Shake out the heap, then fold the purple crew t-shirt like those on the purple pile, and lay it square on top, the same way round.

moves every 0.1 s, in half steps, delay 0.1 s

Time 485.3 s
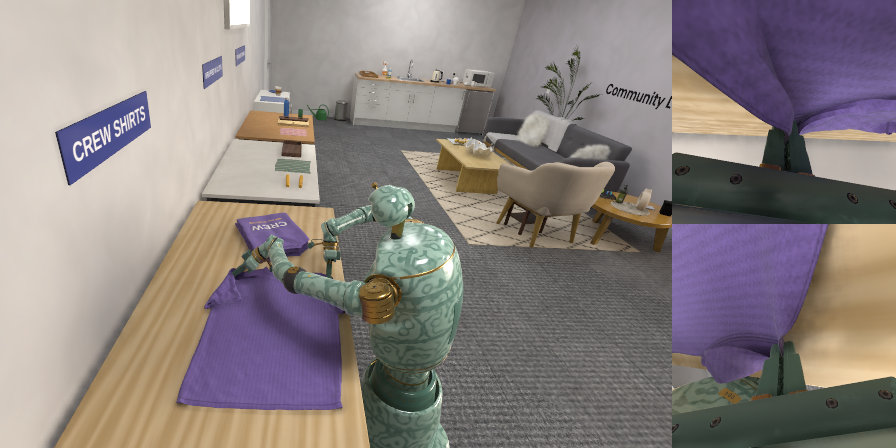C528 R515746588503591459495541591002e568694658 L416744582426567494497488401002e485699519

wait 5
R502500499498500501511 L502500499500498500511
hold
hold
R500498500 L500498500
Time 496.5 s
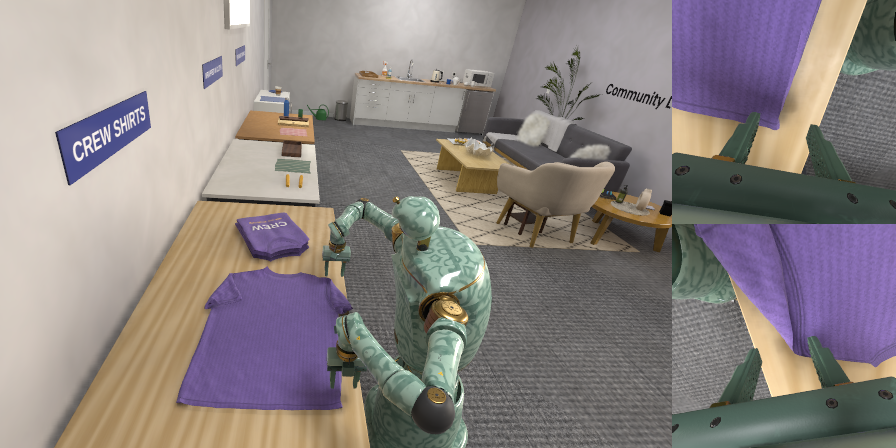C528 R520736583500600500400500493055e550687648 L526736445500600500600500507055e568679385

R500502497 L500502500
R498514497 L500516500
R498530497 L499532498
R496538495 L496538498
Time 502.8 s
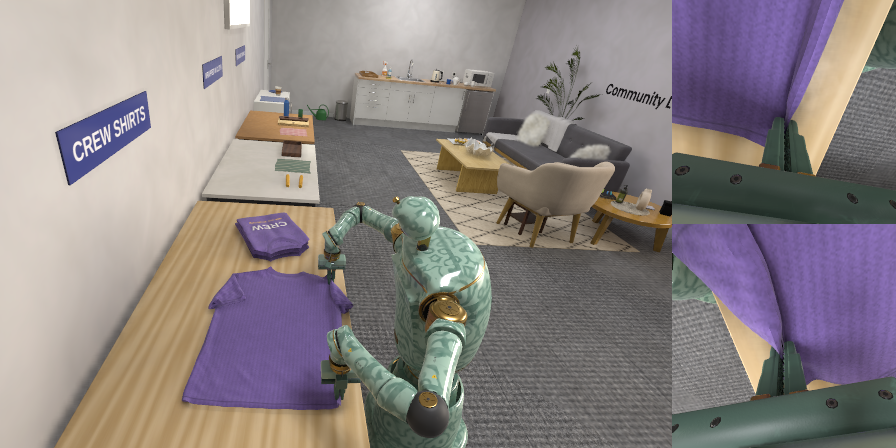C528 R518746583506600501400506494003e548691646 L525746443506600500600494507003e566683386

R537500503502500489500 L537498503501500487500
R532500504502500489500 L534498503502500489500
R527498503500500490500 L530500503501500492500
R524498502501500492500 L524500502500500493500
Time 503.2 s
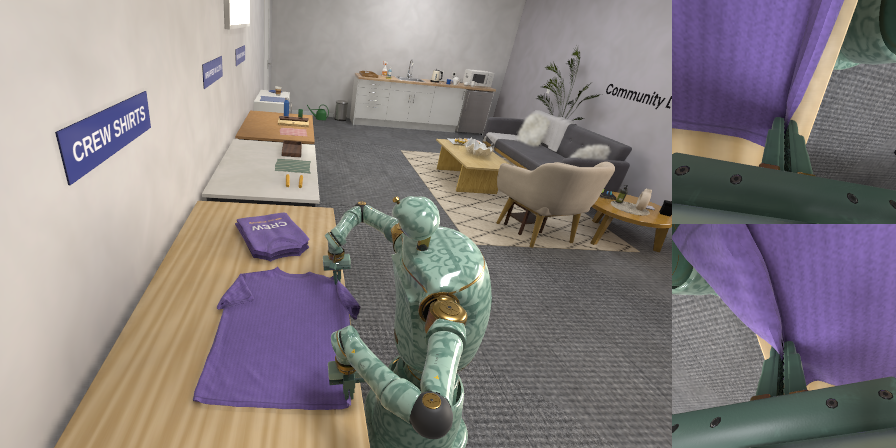C528 R525746583514599502401514494003e549691647 L532746444514599501599486507003e568683385

L513498501499500496500
R506500501 L504498499500500497500
hold
hold
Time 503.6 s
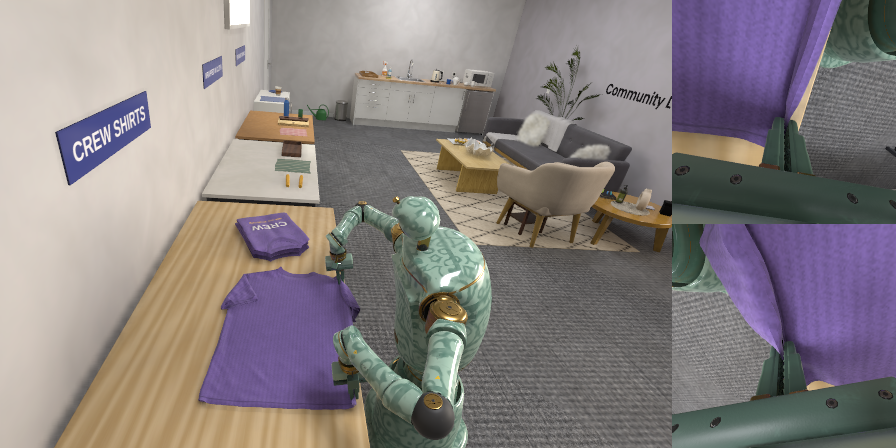C528 R528746584517598502402517494003e550691648 L535746444517598501598483507003e568683385

hold
hold
hold
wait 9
R498486501499500496500 L499484498499500496500
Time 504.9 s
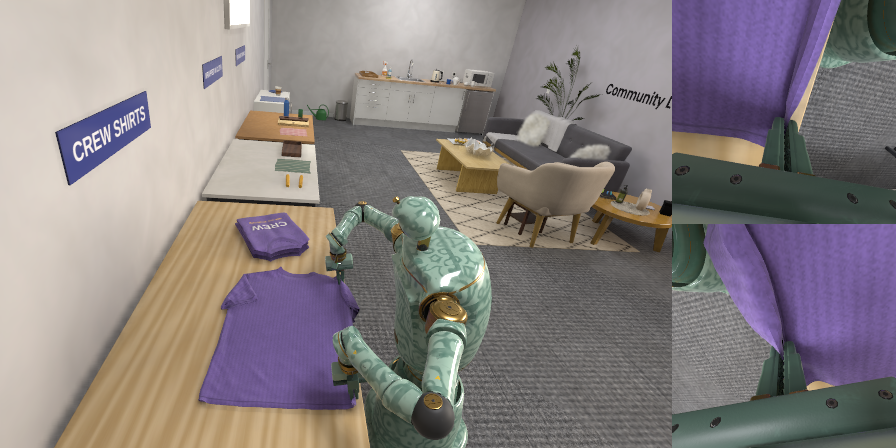C528 R528746584517598502402517494003e550691648 L535746444518598501598482507003e568683385

R496472501499498491500 L496468498500500493500
R491468501499498488500 L489460498500500490500
R486472501501500487500 L482464496502500489500
R480476500502500489500 L475468496502500489500
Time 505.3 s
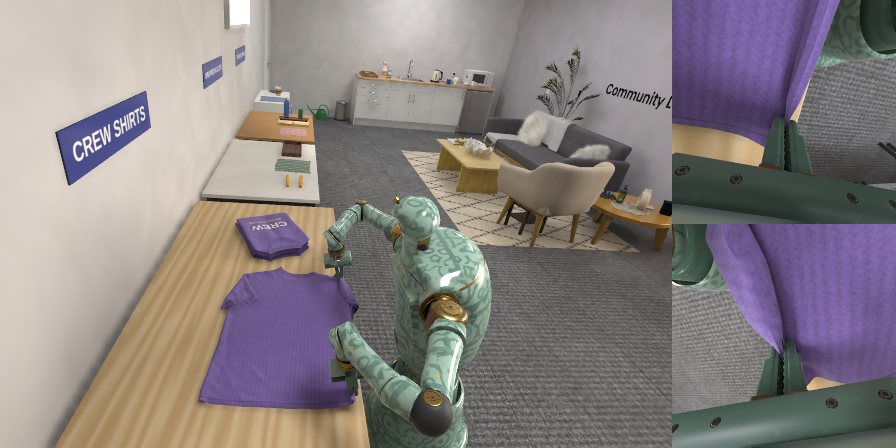C528 R527742584522597501403522493003e548689647 L534741443522598501597478507003e567681385

R476478500502500489500 L469472495500500490500
R473480500502500489500 L465476496500500490500
R468482501500500490500 L459480495500500490500
R464488499500500490500 L457486494500500490500
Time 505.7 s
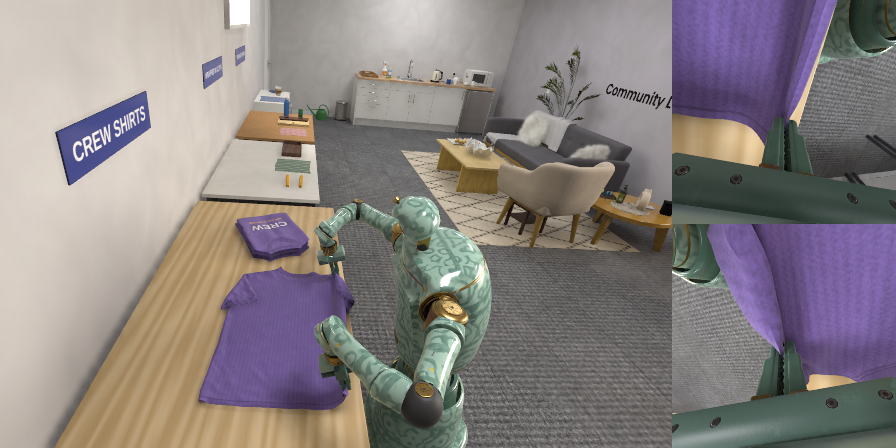C528 R522737584531595502405531493003e543687644 L528735443530596502595470506003e561678388

R464494499502500489500 L457492494500500493500
R464498499503500490500 L457498494500500493500
R464502499501500492500 L457504494500500490500
R466508497500500490500 L457510494500500490500
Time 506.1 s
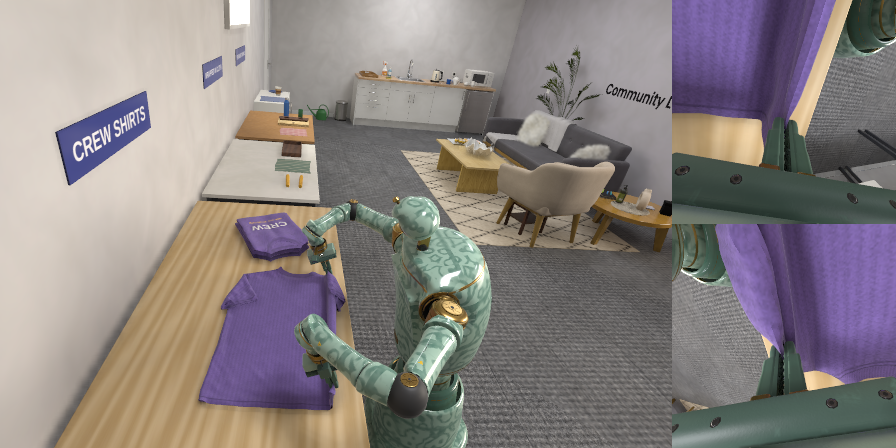C528 R515736583538592502408538494003e537686640 L518733442536593503593464506003e553677392

R466512497502500489500 L458514496500500490500
R469514498502500489500 L462518495500500493500
R473518497500500490500 L466524497500500493500
R479522498501498492500 L473528497501500492500
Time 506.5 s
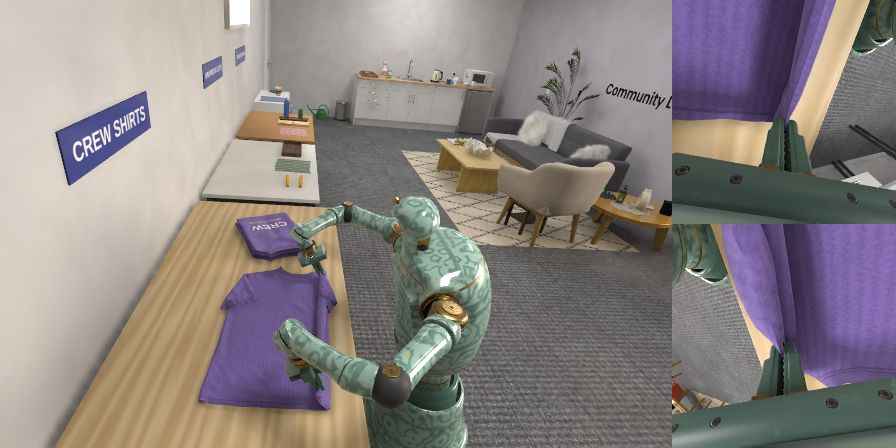C528 R507738583546589503411546494003e531687634 L509736441543590503590457506003e545678398

R484524499501500492500 L479530498500500490500
R489526498500500490500 L486532498499500491500
R494526499500500490500 L492530499500500493500
R498516501 L497520500
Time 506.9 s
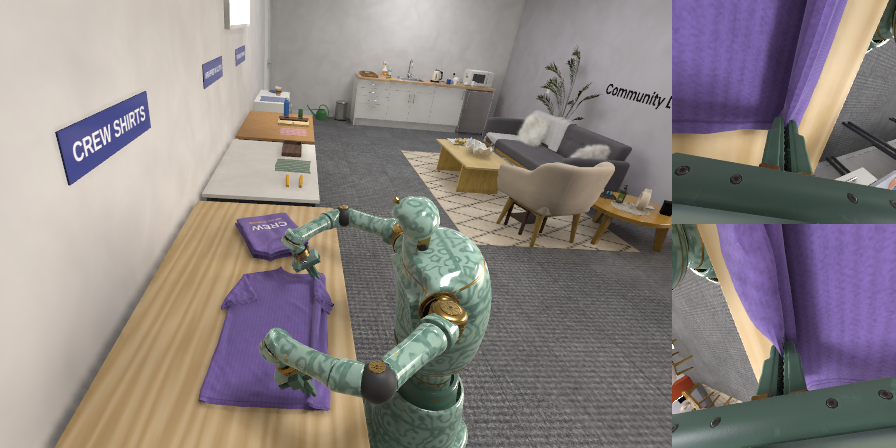C528 R503743583552585503415552494003e527690630 L504743441550587503587450506003e539681403

hold
L503498500500502500500
L502498499
hold
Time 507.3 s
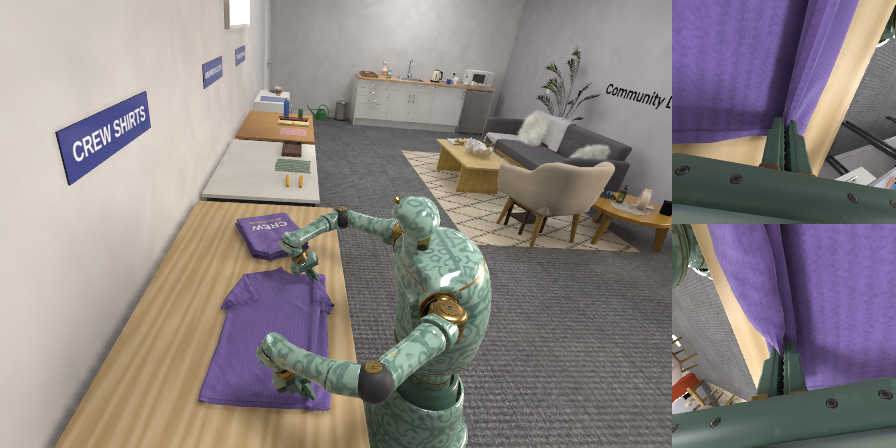C528 R503745583554584503416554494003e527691629 L504745441551586503586449506003e538683404

hold
hold
R509500499
R516500498
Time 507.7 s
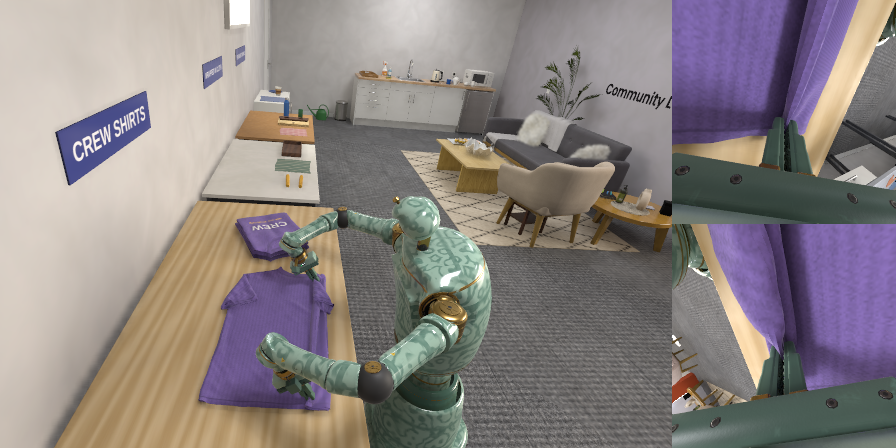C528 R503746583554584503416554494003e527691629 L504746441551586503586449505003e538683404

R522498499
R520496498500500500510
R513496498502500499509
R504498499500500497512
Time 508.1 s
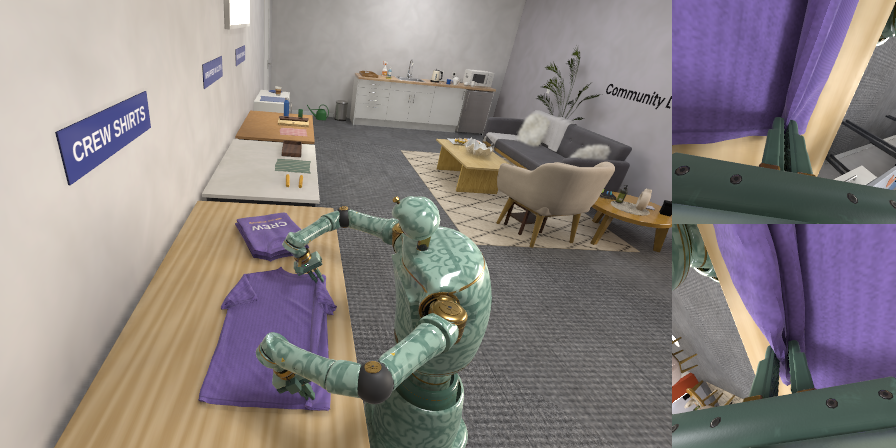C528 R507745582554584503416554494013e528691630 L504746441551586503586449505003e538683404

R499498498
R497494500498500501500
R487484499500500510500
R477474499500500517500
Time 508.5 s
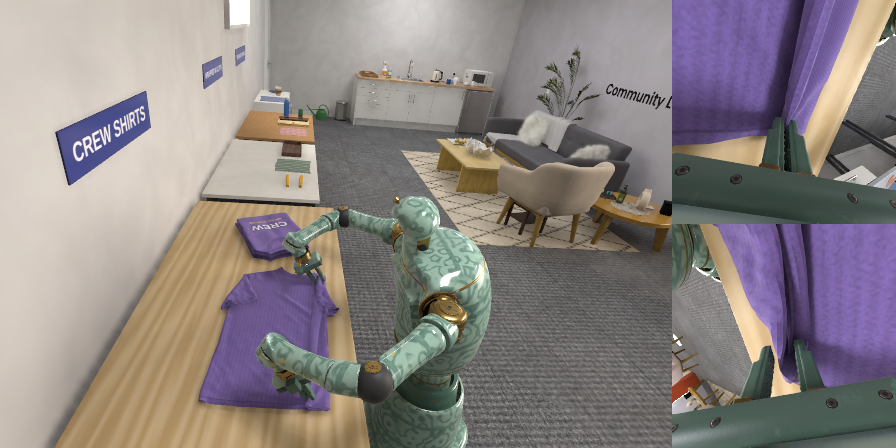C528 R506745582554584503416554494025e528690630 L504746441551586503586449505003e538683404

R473468497500500520500
R473466497500500520500
R474466499500500520500
R478468496498500521506
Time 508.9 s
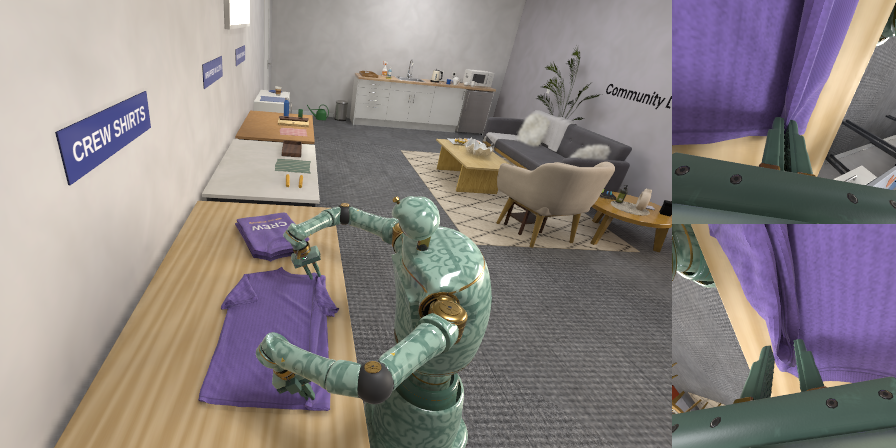C528 R500738582541591503409541494025e528687631 L504746441551586503586449505003e538683404

R496472488497500520500
R519476479498500518515
R534474468499500523500
R542470462499500526509
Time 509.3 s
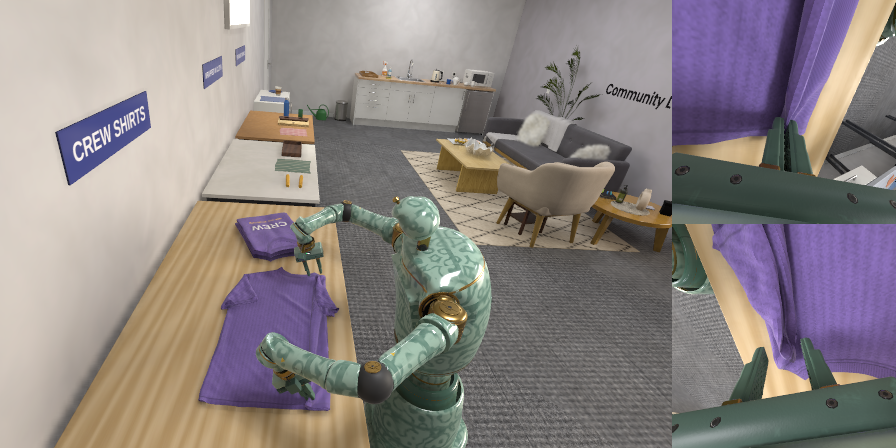C528 R501732578527596502404527494040e530685633 L504746441551586503586449505003e538683404

R545468460498500528500
R545470460497500527506
R539472465498500524500
R530476473498500518500e496492495
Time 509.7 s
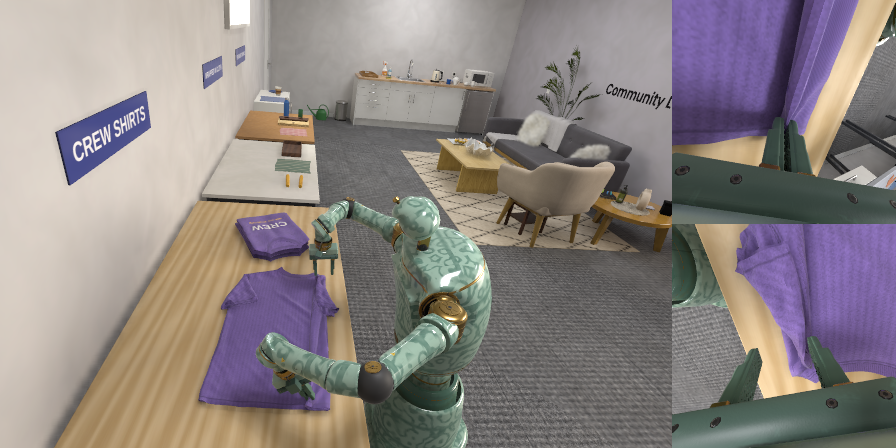C528 R510726569507600501400507493055e532682635 L504746441551586503586449505003e538683404

R518486484
hold
hold
R500500500
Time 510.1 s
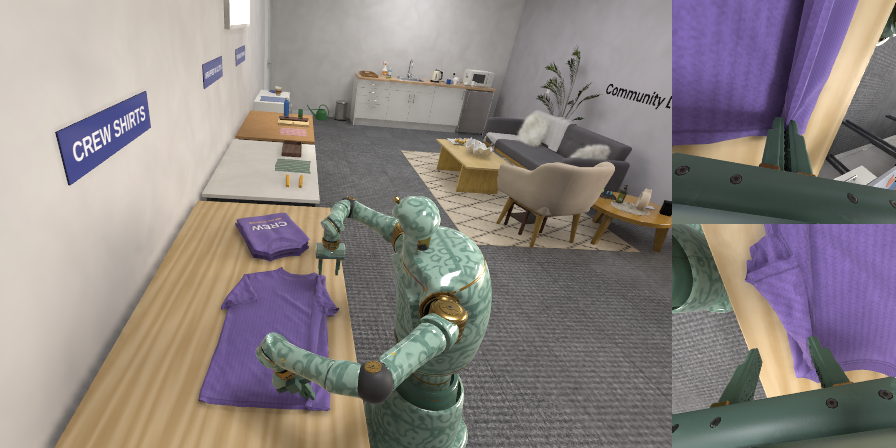C528 R513723567500600501400500493055e531681635 L504746441551586503586449505003e538683404

R502500496
R510508483
R518518467498500501497
R525528450
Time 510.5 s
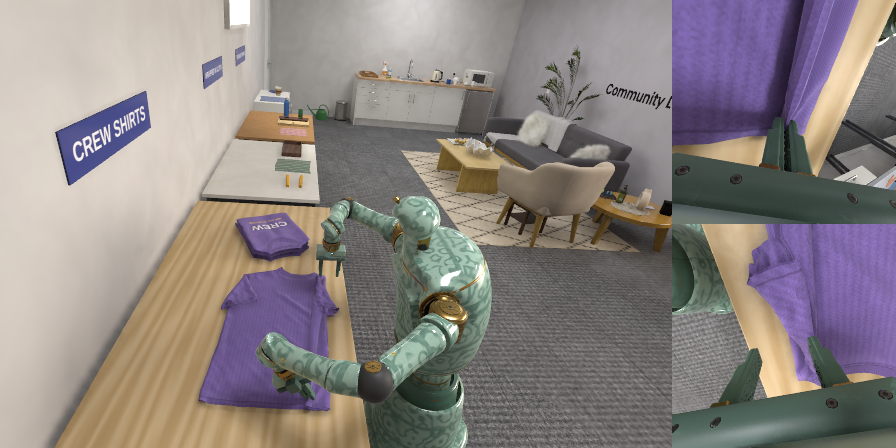C528 R514725564501600500400501493054e530681634 L504746441551586503586449505003e538683404

R531532441
R533532437
R533532437
R529530445
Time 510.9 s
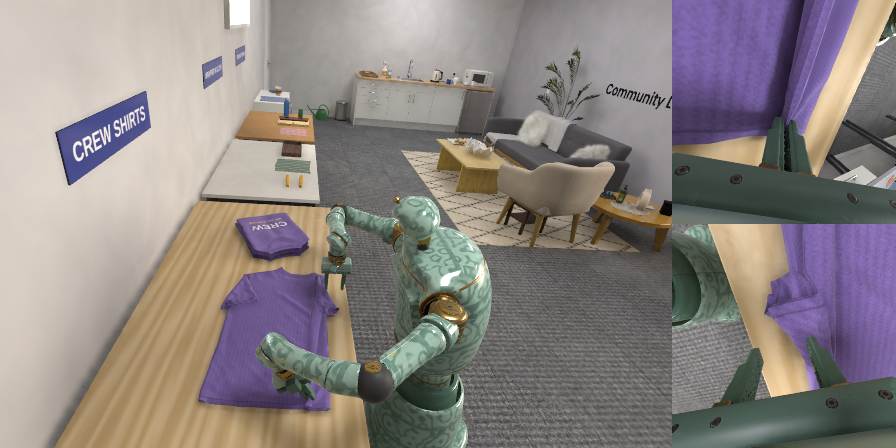C528 R520732551500600500400500493052e523684624 L504746441551586503586449505003e538683404

R523526456
R514528475
R506532491
R503534500e504536499
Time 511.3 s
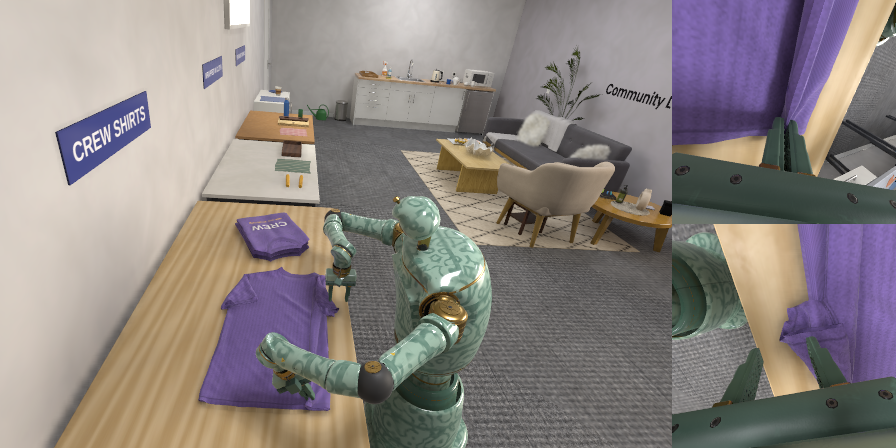C528 R523738543500600500400500493052e517687615 L504746441551586503586449505003e538683404

R501536502
R503536500
R502532499
R502518499
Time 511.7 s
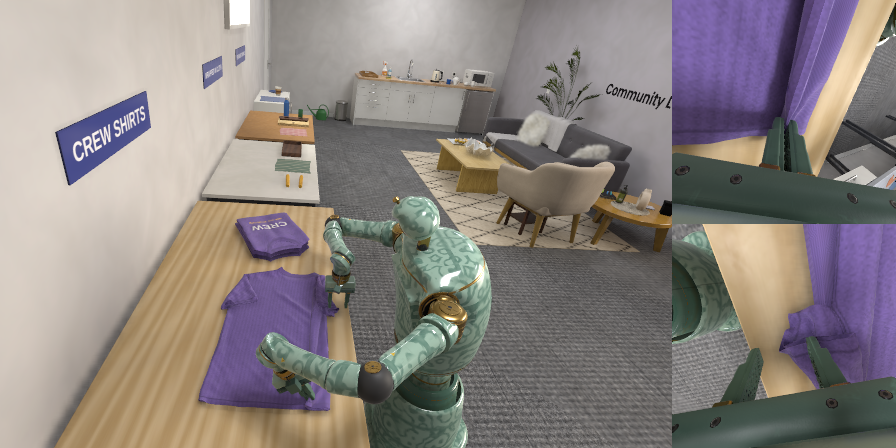C528 R524746544500600500400500493052e518695615 L504746441551586503586449505003e538683404

R500506500
hold
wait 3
R503500500
R503502500
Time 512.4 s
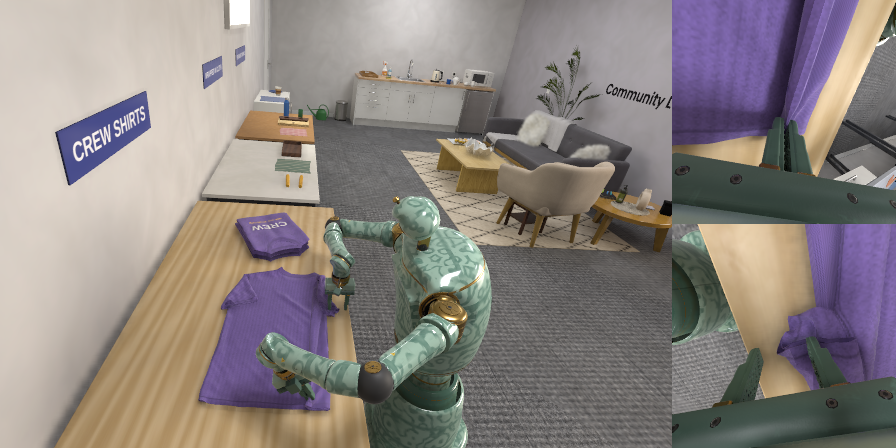C528 R523748544500600500400500493052e519697615 L504746441551586503586449505003e538683404

hold
R500502500
R500504500
hold
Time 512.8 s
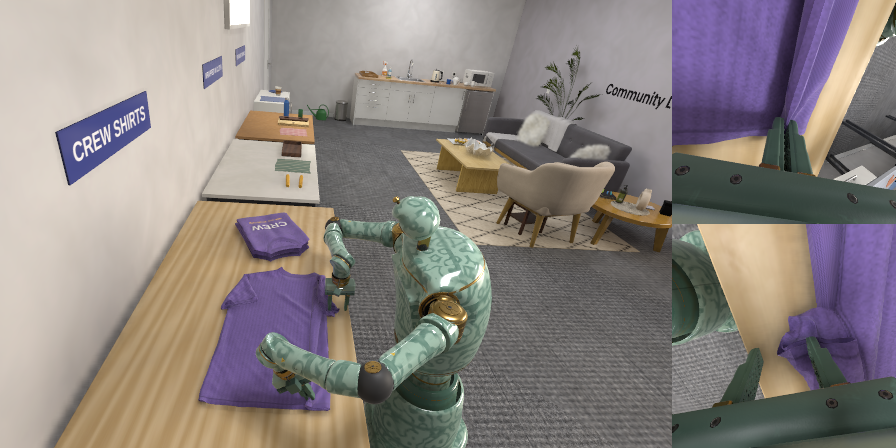C528 R524748544500600500400500493052e519697615 L504746441551586503586449505003e538683404

R501502502
R501502502
R502502499
R502502499
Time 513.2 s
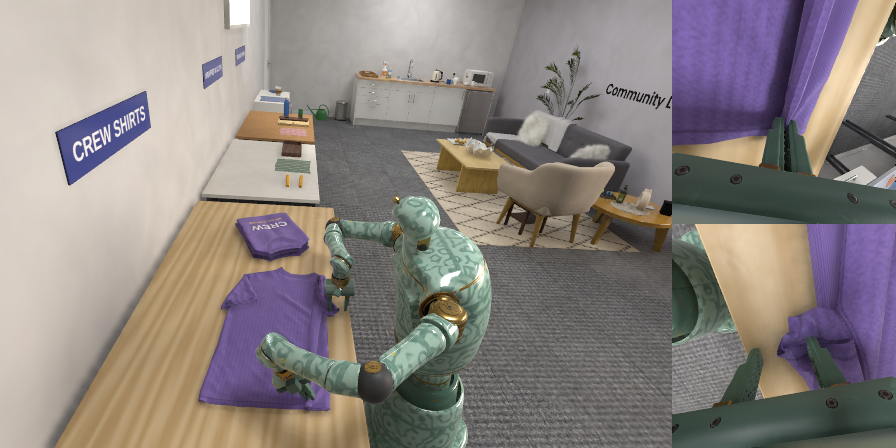C528 R524749544500600500400500493052e519698616 L504746441551586503586449505003e538683404

R502502499
R500502500500500500492
R497502500
R494500499500500500492
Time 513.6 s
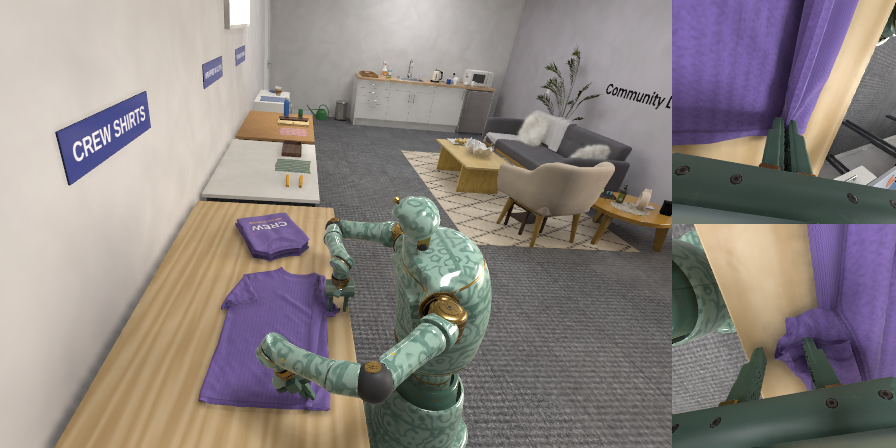C528 R523750544500600500400500493044e519698615 L504746441551586503586449505003e538683404

R493500500
R493500500500500500490
R493500500500500500490
R494502499500500500495
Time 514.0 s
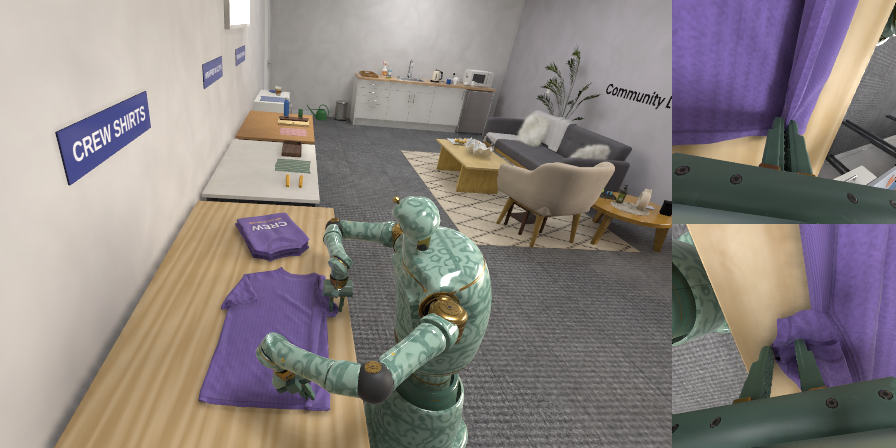C528 R522750544500600500400500493026e519698615 L504746441551586503586449505003e538683404

R494502499
R493500500498500501491
R492500499
R492502499500500500496
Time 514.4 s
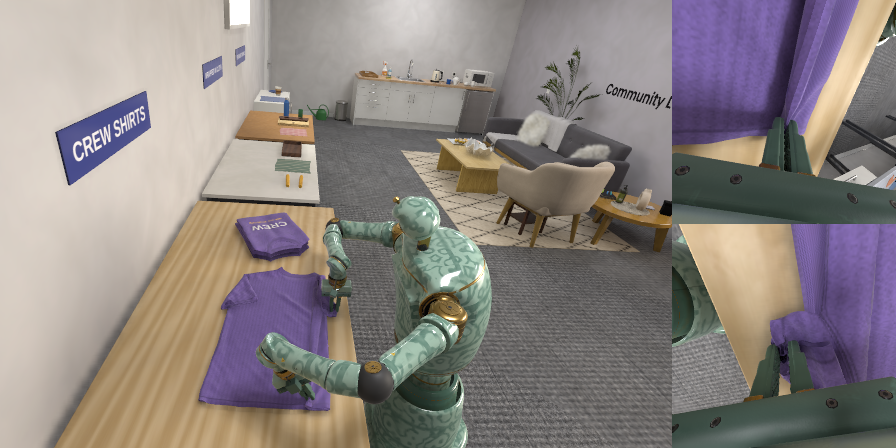C528 R520750543500600499400500493012e519699616 L504746441551586503586449505003e538683404

R493502500
R493502500
R493502500501500502495
R494502499
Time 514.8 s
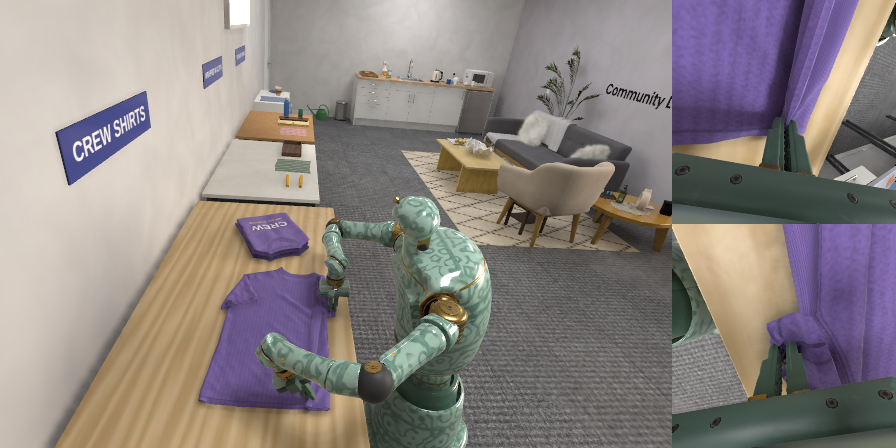C528 R519750543500600500400500493004e519699615 L504746441551586503586449505003e538683404

hold
hold
R498502501
hold
hold
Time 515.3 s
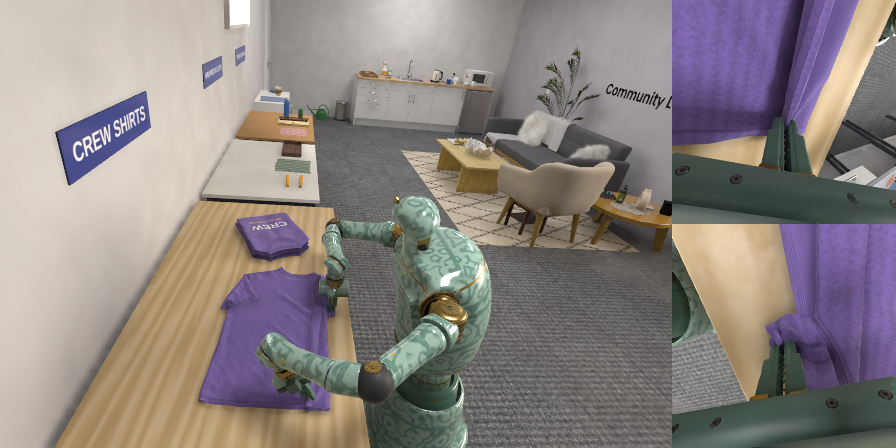C528 R518750543500600500400500493004e519698615 L504746441551586503586449505003e538683404

hold
R497466502501500494500
R494434505500500490500
R486430505501500487500
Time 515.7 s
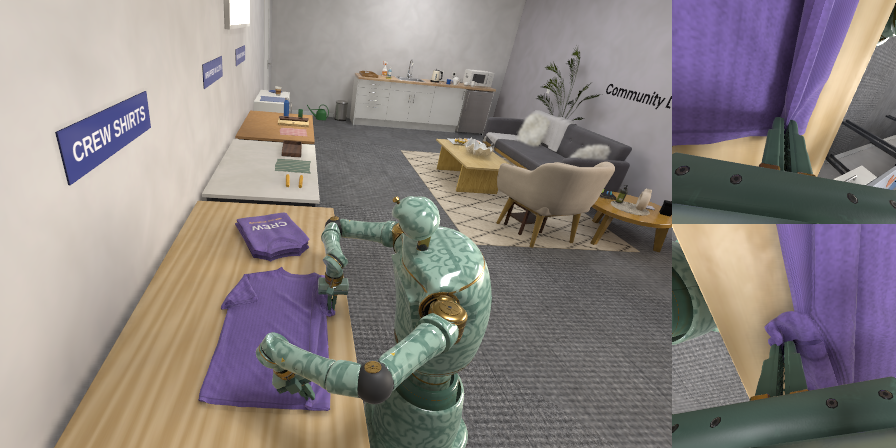C528 R517746544502600500400502493004e519697615 L504746441551586503586449505003e538683404

R479446505501500487500
R470458502502500489500
R464462501502500489500
R460468502500500490500
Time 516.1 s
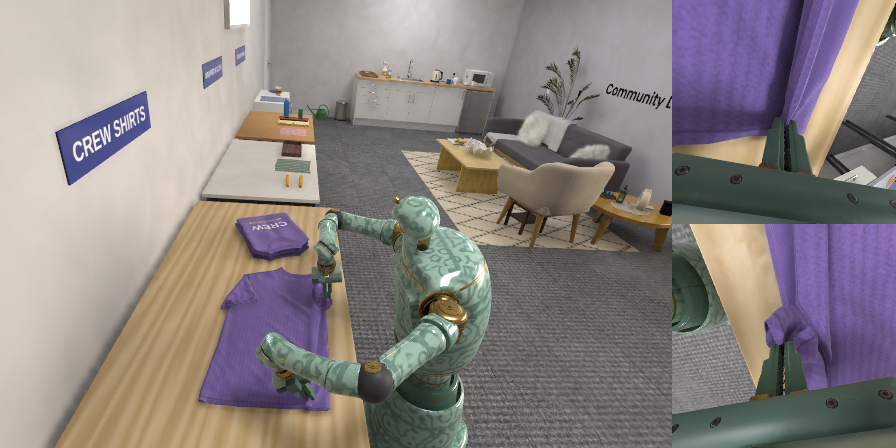C528 R512735544511599501401511493004e517687615 L504746441551586503586449505003e538683404

R452474502500500490500
R450482502502500489500
R448488500502500489500
R447496499500500490500
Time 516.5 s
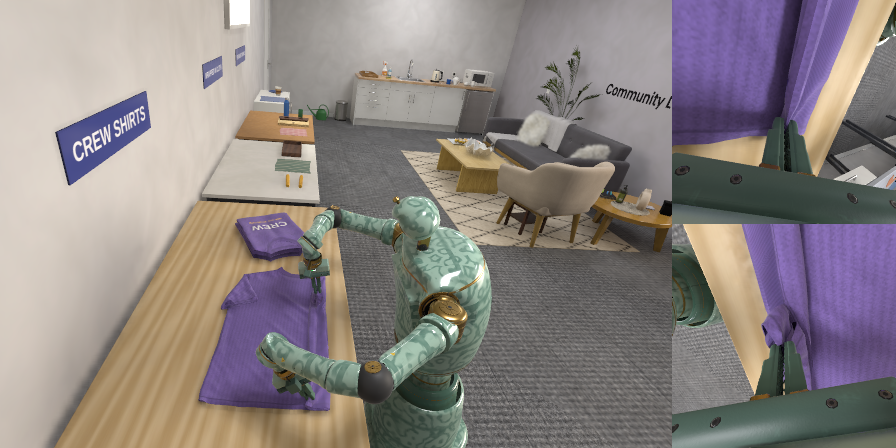C528 R502730545520598501402520493004e516683612 L504746441551586503586449505003e538683404

R446502497500500490500
R448510496500500490500e487514465
R452516495501500492500
R458522496501500492500
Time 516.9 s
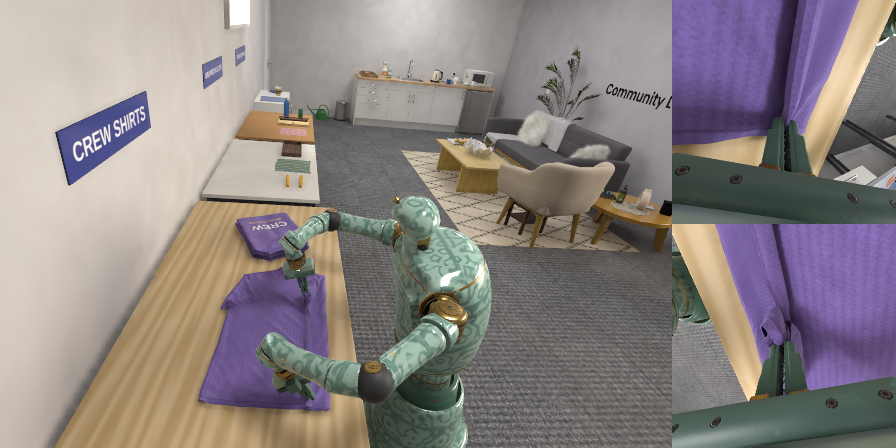C528 R490731545528596501404528493004e513683606 L504746440551586503586449505003e538683404

R462528495501500492500
R468534496500500490500
R473538497500500490500
R482542498500500490500
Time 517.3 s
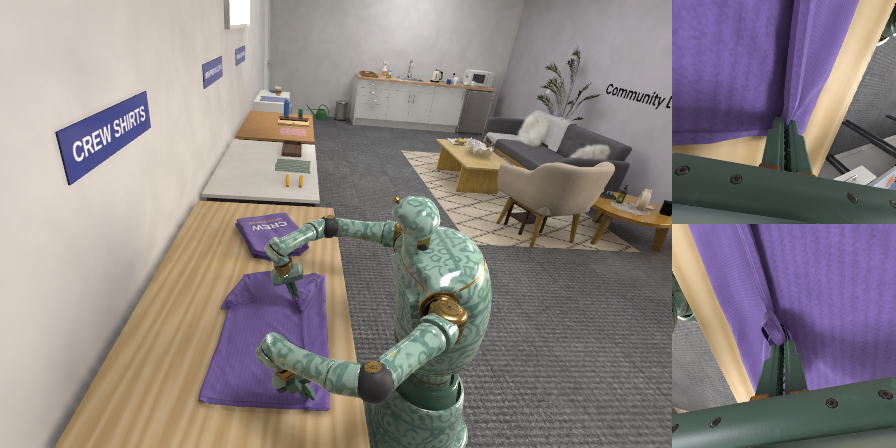C528 R483737544536593502407536493004e511687598 L504746441551586503586449505003e538683404

R489540498501500492500
R496524498501500494500
R502508499
hold
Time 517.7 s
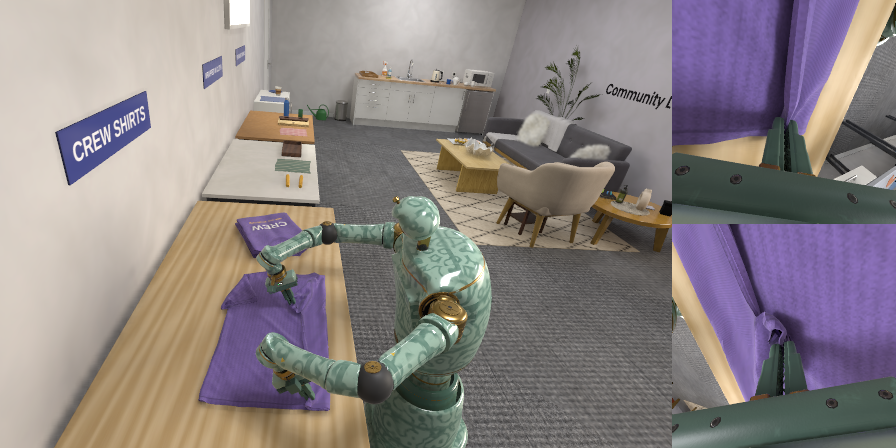C528 R480744544541591502409541493004e510691592 L504746441551586503586449505003e538683404

hold
hold
R500500500500500500510 L500500503500500500510
R498500501500500500520 L498498504500500500521
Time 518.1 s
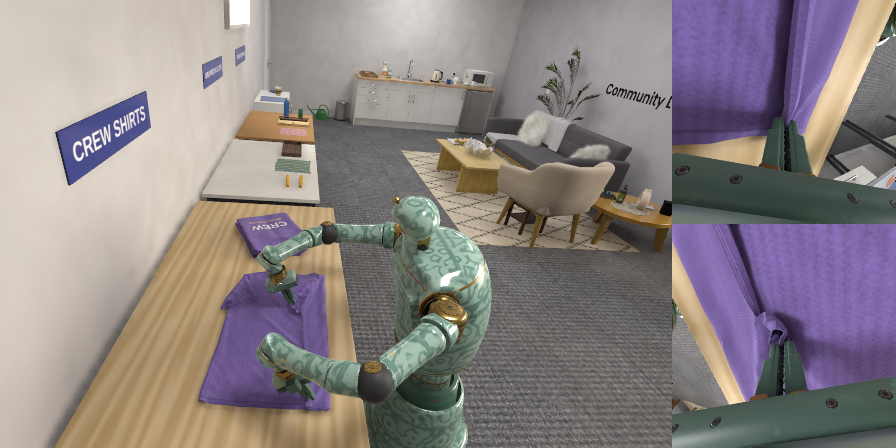C528 R481744544541591502409541493004e510691592 L504746441551586503586449505004e538683404

hold
R496496501 L497496502
R487484502500500507500 L486486501500498507500
R475472503499500513500 L472476498498498514500
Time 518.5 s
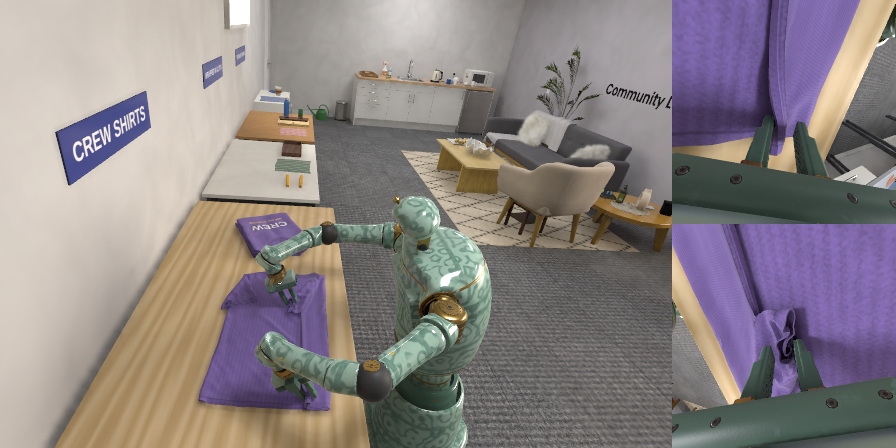C528 R479744544541591502409541494024e510691592 L503745441551586503586449505024e538683405

R471466504501500514500 L466470497497500517500
R470466502501500514500 L466470497498500518500
R470466502499500516500 L466470497500500517500
R469466505498502514504 L466470497500500517503
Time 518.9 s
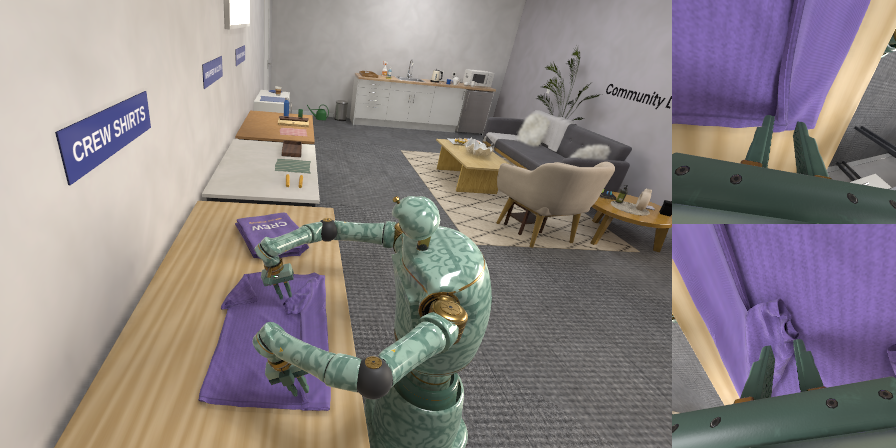C528 R473737545531595503405531494024e509687592 L495739441540592503591460507024e537680405

R472474515499502513500 L461476501499500516500
R470482527499500513508 L455480503499500516507
R467488536499498513500 L444482504497500517500
R460486544499500516506 L434480504498500521506
